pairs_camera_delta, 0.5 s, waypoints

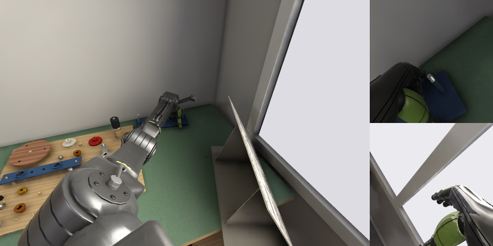R 430 176 117, 0 79 61, 66 -46 59, 96, tips 15 -12 123, 21 106 124, 4 106 125, -13 107 122, -28 104 102. L -33 -16 966, 17 75 64, 18 61 -77, 72, tips 15 12 123, 16 -106 124, 6 -43 75, -10 -40 66, -21 -39 59. Base. Head 52 38. Camera 595, 0 -79 -62

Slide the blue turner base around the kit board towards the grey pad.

R: position x=+0 y=+0 z=+0 thumb thumb_x=+0 thumb_y=+0 thumb_z=+0 | L: position x=-1 y=+0 z=+1 rotation rx=+0.1 ry=+0.0 rz=+0.0 grip=-24 thumb thumb_x=+0 thumb_y=-10 thumb_z=+1 index index_x=-1 index_y=+12 index_z=+2 middle middle_x=+0 middle_y=+0 middle_z=+0 ring ring_x=+0 ring_y=+0 ring_z=+0 little little_x=-1 little_y=+0 little_z=+0 | base forward=+0 left=+0 turn_left=+0.0 | head pan=-0.1 tilt=+0.0
